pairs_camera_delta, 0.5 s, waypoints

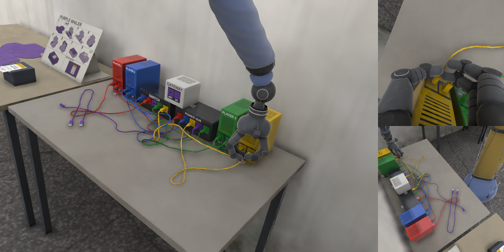R 202 118 1102, -14 88 46, -98 -19 7, 0, tips 0 -7 158, 15 20 159, -15 12 159. Base. Camera 673, 11 -86 -50

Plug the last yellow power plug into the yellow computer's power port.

position x=+4 y=-1 z=+3 rotation rx=+4.1 ry=+2.1 rz=-2.9 grip=-1 thumb thumb_x=+0 thumb_y=+1 thumb_z=-1 index index_x=+0 index_y=+0 index_z=+0 middle middle_x=+0 middle_y=-2 middle_z=-1 | base forward=+0 left=+0 turn_left=+0.0
